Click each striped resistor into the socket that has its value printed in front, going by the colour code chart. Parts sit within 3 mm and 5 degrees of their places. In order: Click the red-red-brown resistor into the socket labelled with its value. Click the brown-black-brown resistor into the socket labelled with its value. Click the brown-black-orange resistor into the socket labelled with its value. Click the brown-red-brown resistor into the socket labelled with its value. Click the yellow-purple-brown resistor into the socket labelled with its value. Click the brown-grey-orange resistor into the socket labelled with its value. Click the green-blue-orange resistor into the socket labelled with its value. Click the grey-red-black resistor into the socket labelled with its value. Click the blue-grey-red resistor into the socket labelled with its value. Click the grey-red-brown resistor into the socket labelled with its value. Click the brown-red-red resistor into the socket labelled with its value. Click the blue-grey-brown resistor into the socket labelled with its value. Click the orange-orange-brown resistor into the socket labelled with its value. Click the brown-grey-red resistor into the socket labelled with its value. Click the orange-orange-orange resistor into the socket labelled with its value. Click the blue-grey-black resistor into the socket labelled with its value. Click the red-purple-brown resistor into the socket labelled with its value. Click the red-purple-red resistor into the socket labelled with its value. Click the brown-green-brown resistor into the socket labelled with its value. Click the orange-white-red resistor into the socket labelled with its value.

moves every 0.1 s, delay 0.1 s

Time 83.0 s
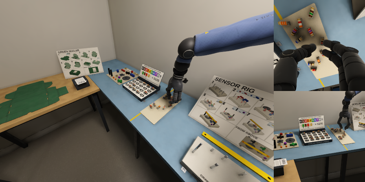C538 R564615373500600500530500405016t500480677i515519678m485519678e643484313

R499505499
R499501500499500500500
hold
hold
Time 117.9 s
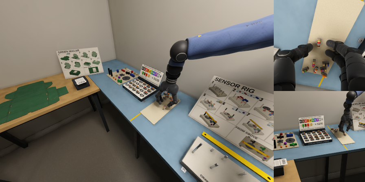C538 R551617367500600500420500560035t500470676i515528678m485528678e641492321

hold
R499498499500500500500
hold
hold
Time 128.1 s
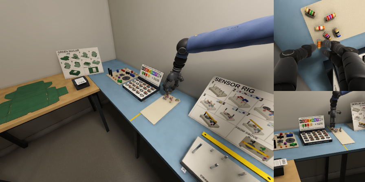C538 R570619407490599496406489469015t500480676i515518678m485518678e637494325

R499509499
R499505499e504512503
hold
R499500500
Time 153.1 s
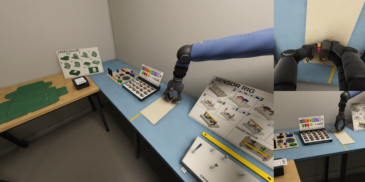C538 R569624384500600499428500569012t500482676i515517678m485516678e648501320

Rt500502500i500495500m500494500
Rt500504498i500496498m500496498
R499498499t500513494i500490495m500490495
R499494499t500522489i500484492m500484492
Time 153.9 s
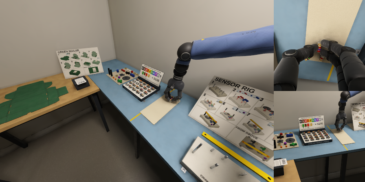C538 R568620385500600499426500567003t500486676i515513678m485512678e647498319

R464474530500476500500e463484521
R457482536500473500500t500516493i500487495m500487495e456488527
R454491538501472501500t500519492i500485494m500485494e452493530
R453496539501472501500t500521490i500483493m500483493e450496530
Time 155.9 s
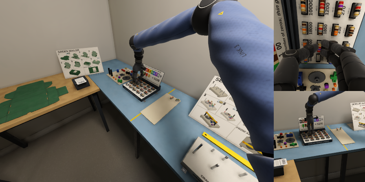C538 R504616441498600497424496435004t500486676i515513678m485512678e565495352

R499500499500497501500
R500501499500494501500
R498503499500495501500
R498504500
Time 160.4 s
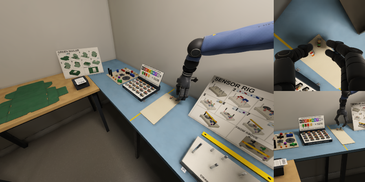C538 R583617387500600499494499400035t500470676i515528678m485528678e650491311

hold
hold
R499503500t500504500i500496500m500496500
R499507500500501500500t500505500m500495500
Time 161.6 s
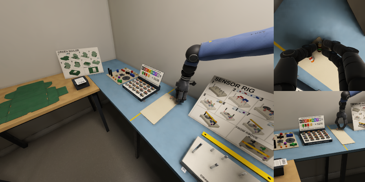C538 R583624388500600499493499400012t500483676i515518678m485516678e651495313

Rt500505500i500496500m500495500
R499497499t500499500i500495500m500499500
R499493499t500508496i500494497m500493497
R498487499t500517492i500488495m500487494
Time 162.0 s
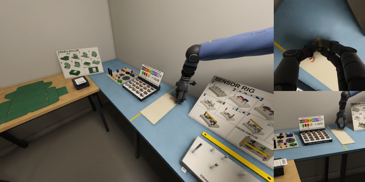C538 R583624388500600499493499400007t500485677i515516678m485514679e651495313

R497479500500501500500t500524488i500484493m500482492
R493474502500502500500e494487498
R482475507500506499500i500483493m500482492
R470479513500510499500
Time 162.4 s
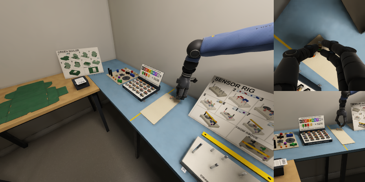C538 R581615388500600500491499400004t500487676i515514678m485513678e648490313

R458488519499513500500
R451495522499514500500e464502533
R446499524499515500500e459503535
R444498524500515500500e458506534
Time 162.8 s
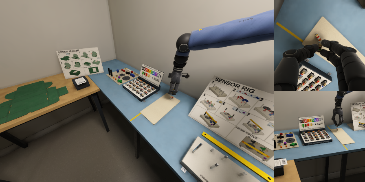C538 R566612396500600498474498403003t500487676i515514677m485512678e638489322

R445498524500515500500e459509532
R446498524500515500500e458510531
R446499524500515501500e457510529
R446499524500515501500
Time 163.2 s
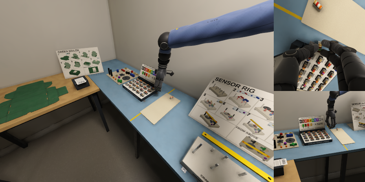C538 R540611407500600497451497413003t500487676i515514677m485512678e614492338

R445499524500515500500
R445498524500515500500
R445499524501515500500
R446499525501513500500e449512519
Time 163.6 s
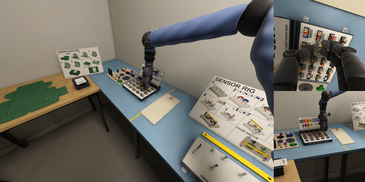C538 R520611417499600496435496424003t500487676i515514677m485512678e599496346

R445499524501509501500e444510517
R445499524501505501500e437501511
R447499523501502500500e435501508
R450499522e438507507
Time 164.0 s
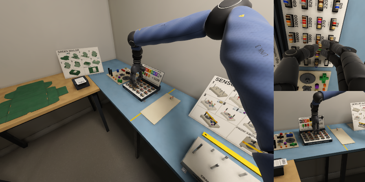C538 R498611427498600496425496434003t500487676i515514677m485512678e574498353

R460504518501500500500e451515507
R471508514e464517506
R484509507e481513504
R494508502
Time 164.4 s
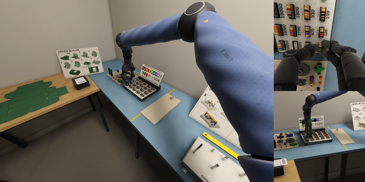C538 R481613435498600496424496435003t500487676i515514677m485512678e553502355

hold
R501500499
hold
hold
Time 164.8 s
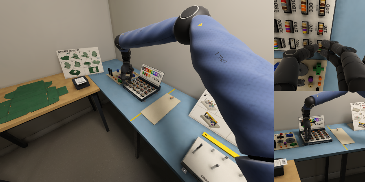C538 R479616436498600497424497435003t500487676i515514677m485512678e552504356

hold
hold
hold
R500499498
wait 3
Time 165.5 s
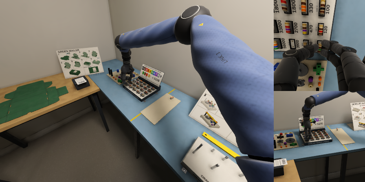C538 R479616436498600497424497435003t500487676i515514677m485512678e552503356

R499500500499495501500
R499501500499490502500
R499503500499492502500
R498503500
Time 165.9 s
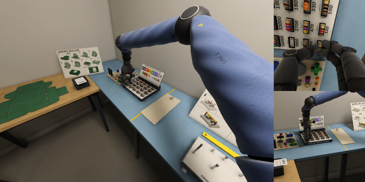C538 R479617436496600496430495428003t500487676i515514677m485512678e552504356

R498504500
R499505499
R500508499
R500512499
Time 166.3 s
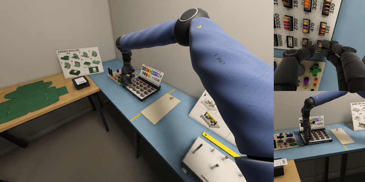C538 R479618437496600495431494428003t500488675i515514677m485513678e552505356

R500515499
R499518499
R499518499
R499516499
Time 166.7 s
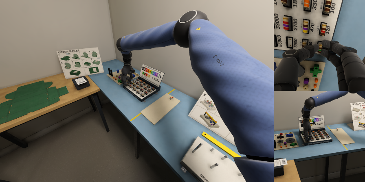C538 R479620438495600496431494428003t500488675i515515677m485513677e552507358

R499509499
R499502499
R499498499
R499494498
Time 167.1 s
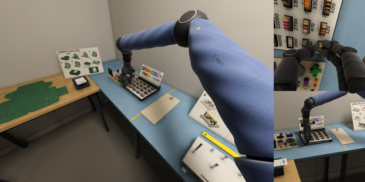C538 R479619437496600495431493428003t500488675i515515677m485513677e551506357

R499494498
hold
hold
R499496499t500511495i500491496m500491496
Rt500501500i500501500m500501500
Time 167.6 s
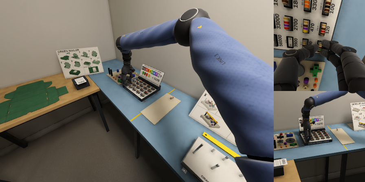C538 R479618436496600495431494428003t500487675i515514678m485513678e552505356

R500492499t500499500i500502500m500502500
R500487499t500498500i500503500m500503500
R501484498t500496500i500504500m500504500
R505484497t500488500i500511500m500511500
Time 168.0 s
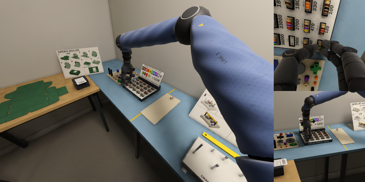C538 R479615436496600496431494428008t500486676i515517678m485515678e552504356

R517489492t500486500i500511500m500512500
R530496485m500510500e533490496
R542499480
R550498476500499500500
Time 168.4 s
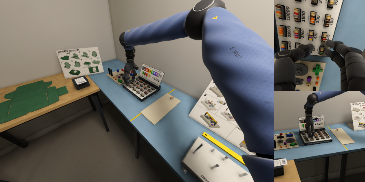C538 R488611432496600496431494428033t500472676i515528678m485527678e560499354

R553498475500495500500t500499501
R554499474500490500500
R554499475500482499500e546485483
R553499475500476499500e540482481
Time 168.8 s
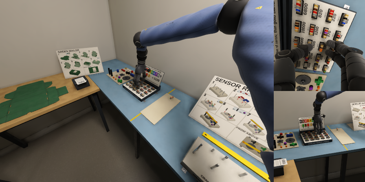C538 R514611421497600497443495418036t500470677i515529678m485528678e590492347

R553499474500473499500e538482479
R553499474500472499500
R554498475500472499500
R554498475501472500500
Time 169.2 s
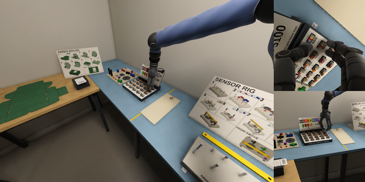C538 R537611411499600497480497402036t500470677i515529678m485528678e608484337

R554499474501471500500e546497475
R553499475501472500500e548505476
R552500476501472500500e551513476
R549502477501473499500e546512476
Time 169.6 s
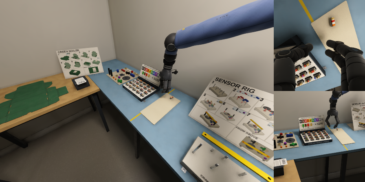C538 R560611400499600499522499402036t500470677i515529678m485528678e629484325

R539507481500477499500e535513482
R528511486500481499500e530520489
R515512492500489500500e520520496
R505510497e508513501
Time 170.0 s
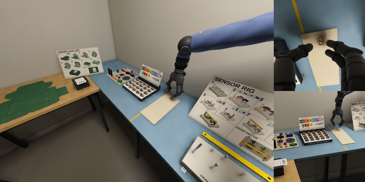C538 R573615394500600500547500412036t500470677i515529678m485528678e640489319

R499504499
R498500499500500499500
hold
hold
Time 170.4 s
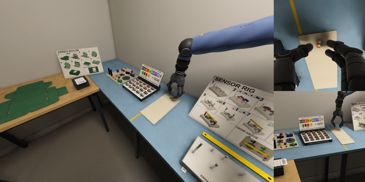C538 R574617394500600499548500412036t500470677i515529678m485528678e643491319

hold
hold
R498499500
hold
R498498500
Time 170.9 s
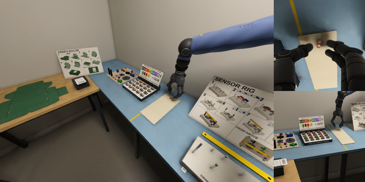C538 R574617394500600499548499412036t500470677i515529678m485528678e642491319

hold
hold
R499499499
R499501499500501500500t500506500i500495500m500495500
R499506499500503500500
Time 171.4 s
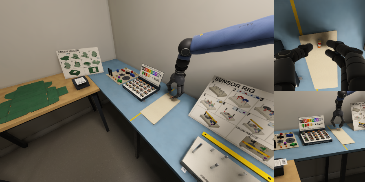C538 R573617394500600499548499412035t500471677i515528678m485528678e642491319

R499510500500503500500t500506500
R499513500500502500500t500506500i500495500m500495500
R499511500500502500500t500506500i500495500m500495500
R499508499t500506500i500495500m500495500
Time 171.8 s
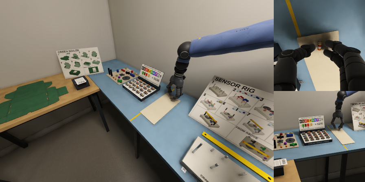C538 R573623395500600499544499410019t500480677i515521678m485521678e642495321

Rt500506500i500495500m500495500
R499500499t500506500i500495500m500495500
Rt500506500i500495500m500495500
R499499499t500506500i500495500m500495500
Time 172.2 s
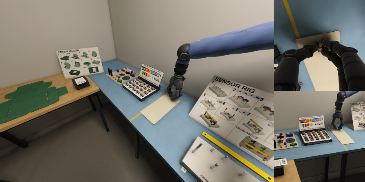C538 R573624395500600499544499410008t500486677i515517678m485516678e643495321

Rt500505498i500497499m500497499
Rt500513493i500491496m500491496
R499496499t500522488i500484493m500484493
R499491499t500523488i500482492m500482492
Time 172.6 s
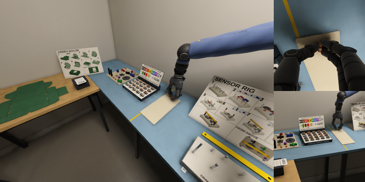C538 R573624394500600499544499410004t500488676i515516678m485515678e643495321

R495483501500503500500i500481492m500481492
R488476505500508499500
R477474511500516499500e480490511
R464476518499524499500e471494520
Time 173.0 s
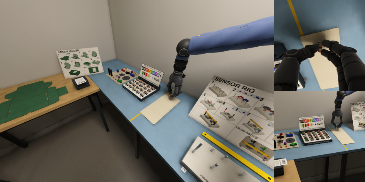C538 R569616397500600499532499405004t500489676i515515678m485515678e639492322

R455483524499529500500e464501528
R450492528499531500500
R449497530500532499500
R448498531500533499500
